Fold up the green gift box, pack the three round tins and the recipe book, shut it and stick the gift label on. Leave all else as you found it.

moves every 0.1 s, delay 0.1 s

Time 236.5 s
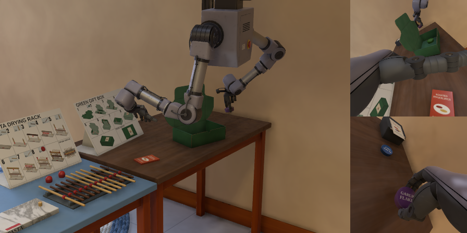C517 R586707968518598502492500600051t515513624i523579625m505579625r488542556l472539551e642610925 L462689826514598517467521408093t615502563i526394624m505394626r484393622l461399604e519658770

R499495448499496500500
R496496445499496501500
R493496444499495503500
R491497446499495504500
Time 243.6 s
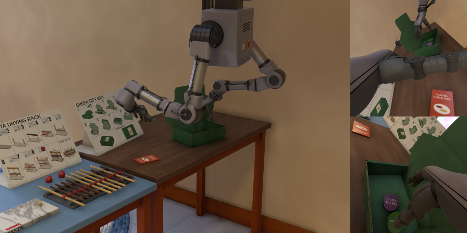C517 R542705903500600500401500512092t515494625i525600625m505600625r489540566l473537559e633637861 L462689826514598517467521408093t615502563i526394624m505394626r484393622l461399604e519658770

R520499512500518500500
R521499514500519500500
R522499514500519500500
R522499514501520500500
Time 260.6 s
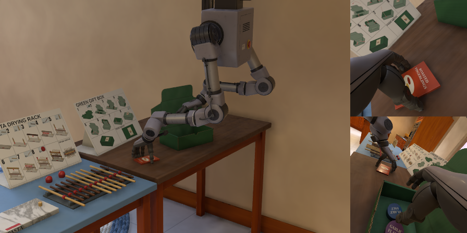C517 R518702883475594477410469468075t515502625i525591625m505592625r489540566l473538559e620647867 L466731821505600506558502419086t515504625i525404625m505401625r485402622l463411609e550658779

Lt500489500i499510500m500512500r501511500l501504500
Li500504500m500503500r501506500l500501500
Lt500484500i500506500m500501500r500501500
Lt501477499i499509500m500502500r500502500l500499500
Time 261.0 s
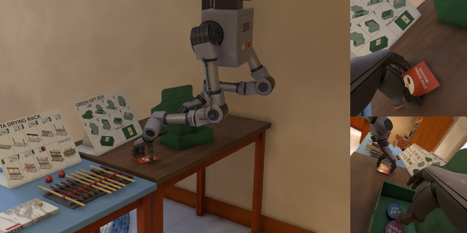C517 R518702883475594477410469468075t515502625i525591625m505592625r489540566l473538559e620647867 L466731821505600506558502419072t515497624i524411625m505410625r485411622l464414610e550658779

Lm500503500r500502500
Lt501477499i499512500m500507500l501503500
Li499513500
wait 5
L501499500
L501496500
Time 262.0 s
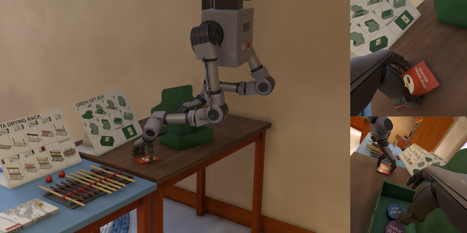C517 R518702883475594477410469468075t515502625i525591625m505592625r489540566l473538559e620647867 L466731821505600505558502419070t515495624i524411625m505410625r485410622l464416610e550658779

L500487500
L499477500
L500472500500501500500
L502471499500503500500
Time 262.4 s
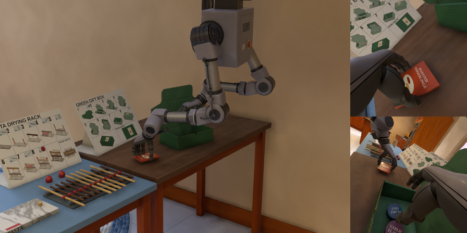C517 R518702883475594477410469468075t515502625i525591625m505592625r489540566l473538559e620647867 L466726821505600505558502419070t515495624i524411625m505410625r485410622l464416610e551658779

L506472497500507500500
L510475494501511500500
L514476492502515500500
L517478491502518500500
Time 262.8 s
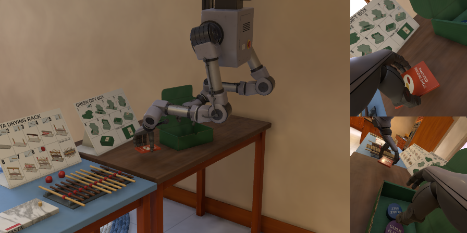C517 R518702883475594477410469468075t515502625i525591625m505592625r489540566l473538559e620647867 L468714820505600505551502414070t515495624i524411625m505410625r485410622l464416610e554657777

L518480491501519500500
L517482491501518500500
L515484492501516500500
L512488493501513500500
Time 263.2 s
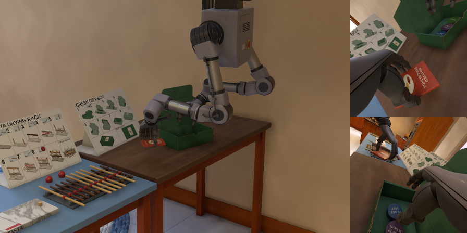C517 R518702883475594477410469468075t515502625i525591625m505592625r489540566l473538559e620647867 L476706816505600506527504404070t515495624i524411625m505410625r485410622l464416610e554656768

L506493496501507500500
hold
hold
L500500501
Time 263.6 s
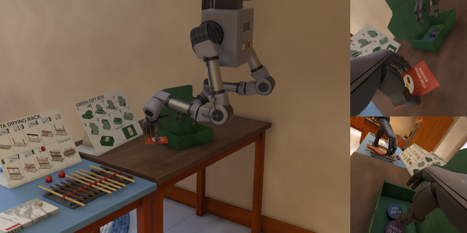C517 R518702883475594477410469468075t515502625i525591625m505592625r489540566l473538559e620647867 L479702814505600506516505401070t515495624i524411625m505410625r485410622l464416610e554656764

hold
Lt503478499r500503500 B499499494
L500500500 B498499483
B497498470
B497497458
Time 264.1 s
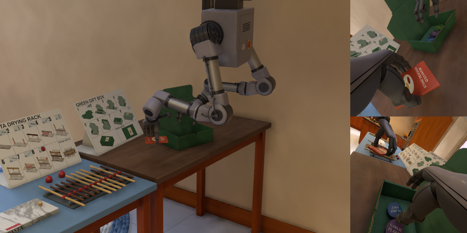C517 R519702884475594477410469470075t515502625i525591625m505592625r489540566l473538559e621647866 L479702816506600506514505401070t516495624i524411625m505410625r485410622l464416610e553656764

B496496448
B494495438
R501500500 Lt500478499 B493494430
B493494424
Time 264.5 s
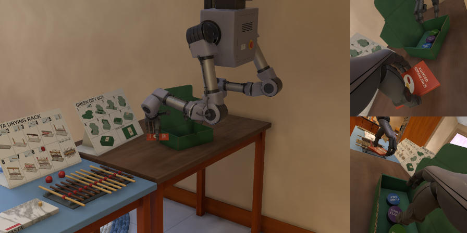C517 R530702890472594481407469483075t515502625i525591625m505592625r489540566l473538559e629647859 L480702829507600505500505400070t516495625i524411625m505410625r485410622l464416610e546656767

B492494420
B492494419
B492493418
B493494421
